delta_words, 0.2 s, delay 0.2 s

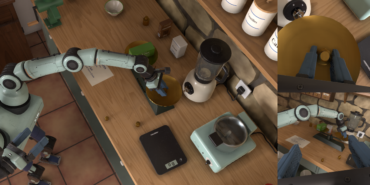R -309 1109 420, 56 7 82, 77 -40 -49, 94. L 221 1315 756, 58 80 -15, -24 0 -97, 29. Camera 1470, 6 87 49, 100 -7 0

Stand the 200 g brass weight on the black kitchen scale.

R right 0 L left 12 up 40 away 1 tipaway 0 close 10
